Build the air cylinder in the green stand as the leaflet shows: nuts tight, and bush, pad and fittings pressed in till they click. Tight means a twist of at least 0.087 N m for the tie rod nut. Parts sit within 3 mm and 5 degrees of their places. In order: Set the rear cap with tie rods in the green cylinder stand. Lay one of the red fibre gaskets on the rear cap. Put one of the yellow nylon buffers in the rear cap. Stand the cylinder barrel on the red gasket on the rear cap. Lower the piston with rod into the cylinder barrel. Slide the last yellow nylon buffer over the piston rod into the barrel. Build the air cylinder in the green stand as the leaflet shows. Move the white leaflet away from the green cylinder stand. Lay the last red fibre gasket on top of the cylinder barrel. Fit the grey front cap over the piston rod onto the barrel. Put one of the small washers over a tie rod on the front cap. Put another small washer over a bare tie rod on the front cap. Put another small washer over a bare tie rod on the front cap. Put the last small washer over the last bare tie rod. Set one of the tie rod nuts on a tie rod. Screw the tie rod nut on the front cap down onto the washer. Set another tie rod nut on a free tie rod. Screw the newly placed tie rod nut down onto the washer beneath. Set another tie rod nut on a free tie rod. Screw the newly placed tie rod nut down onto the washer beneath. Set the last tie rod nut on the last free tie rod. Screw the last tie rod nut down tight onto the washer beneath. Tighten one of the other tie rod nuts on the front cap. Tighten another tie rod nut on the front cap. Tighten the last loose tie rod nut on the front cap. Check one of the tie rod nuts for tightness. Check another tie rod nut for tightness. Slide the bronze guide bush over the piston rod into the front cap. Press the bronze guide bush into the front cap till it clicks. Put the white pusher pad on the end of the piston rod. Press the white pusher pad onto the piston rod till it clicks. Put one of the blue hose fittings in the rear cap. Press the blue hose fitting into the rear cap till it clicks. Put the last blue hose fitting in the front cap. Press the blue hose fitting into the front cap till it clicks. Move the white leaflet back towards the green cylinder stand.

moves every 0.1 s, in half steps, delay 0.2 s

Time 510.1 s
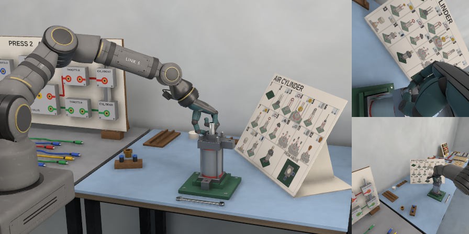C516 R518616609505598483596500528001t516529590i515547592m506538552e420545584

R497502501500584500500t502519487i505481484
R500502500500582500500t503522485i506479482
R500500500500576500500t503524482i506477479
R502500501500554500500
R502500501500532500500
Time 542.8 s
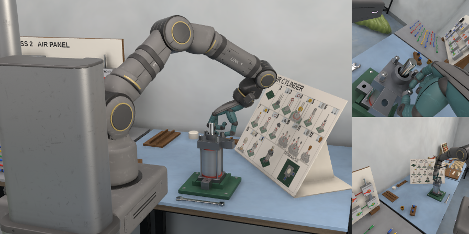C516 R528617606492598484411500545008t515525591i514554592m505536562e494538571

R500500500500478500500
Rt500500499i501494500
R500498500500502500500t500497500i501494500
R500498500500516500500t500498499i500499499
R503498499500534500500t501509495i501491493m500500499
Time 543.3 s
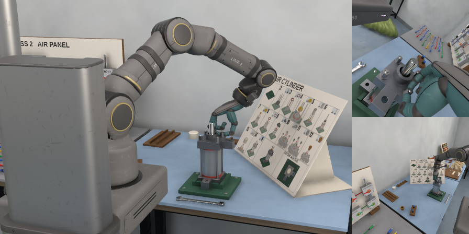C516 R528617606494598483407500536002t515528591i515549592m505536562e495539572

R503500499500550500500t503520488i504483485m500500497
R503500499500568500500t504525483i506479480
R503498497501578498500t504524484m500500497
R503500499500580500500t505525483i506477479m500500497
R503500499500572500500i506476479e472464479
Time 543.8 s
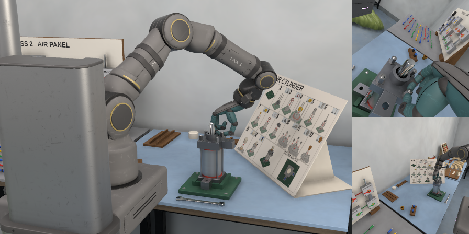C516 R528617606490598486419500558001t514528590i515547592m505536560e494536570

R503500499500548500500i506476478m500500497
R500502500500524500500
R500502500
Rm500500498
hold
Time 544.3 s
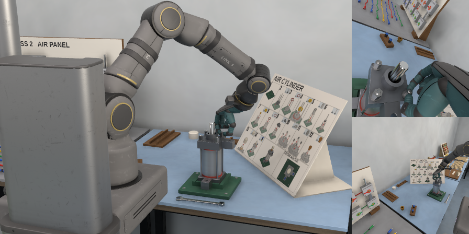C516 R529616606485598492453500588000t511529590i516547592m505537556e489529565

Rt506520488i505480485
R498502499500496500500t502507497i501492496m500500501
R498502499500492500500t500499500i500501500
R498502499500474500500t500498500
R498502499500456500500t500497500i500502500
R499500502500436500500t500497500i500502500
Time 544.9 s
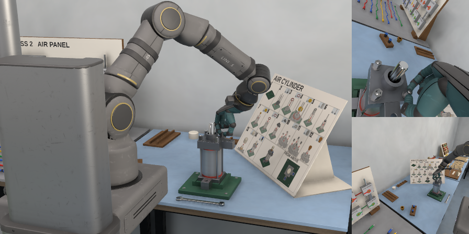C516 R528617606485598491451500587001t511528590i515547593m505537555e489529565

R499500502500428500500t501495500i500507499m500500501
R499500502500426500500t502497500i499507499m500500504
R497500501500432500500t502500500i499504499m500500505
R497500501500454500500t502502500m500500505
Rt502502500i500499500
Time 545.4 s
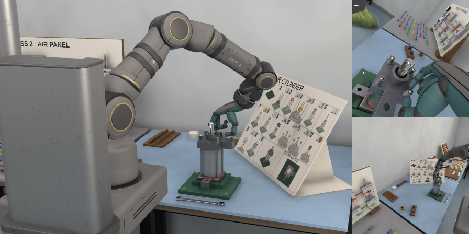C516 R528617606490598485417500556010t512523590i515554592m505536558e494536569

Rm500500502
hold
hold
R502498501500492500500t500504500i500495500
R503498499500486500500
R503498499500484500500i500495500
